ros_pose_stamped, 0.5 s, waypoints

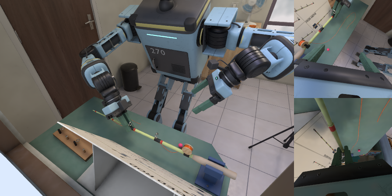R 570 79 84, 14 62 -78, -98 -5 -21, 10. L 402 278 190, 26 -62 -74, -93 -37 -1, 110. Base. Camera 873 392 562, -64 -46 -61, -55 83 -5
right_pose: {position: {x: 0.5698, y: 0.0794, z: 0.0841}, orientation: {x: -0.705, y: 0.626, z: 0.163, w: 0.292}}
right_gripper: {position: 0.0103}
left_pose: {position: {x: 0.4017, y: 0.2783, z: 0.1899}, orientation: {x: 0.771, y: -0.526, z: 0.299, w: 0.196}}
left_gripper: {position: 0.1100}
base: {forward: 0.0000, left: 0.0000, turn_left: 0.000}

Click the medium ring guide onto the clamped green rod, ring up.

right_pose: {position: {x: 0.5698, y: 0.0794, z: 0.0841}, orientation: {x: -0.702, y: 0.627, z: 0.168, w: 0.293}}
right_gripper: {position: 0.0003}
left_pose: {position: {x: 0.4022, y: 0.2807, z: 0.1888}, orientation: {x: 0.770, y: -0.528, z: 0.298, w: 0.198}}
base: {forward: 0.0001, left: 0.0004, turn_left: 0.002}
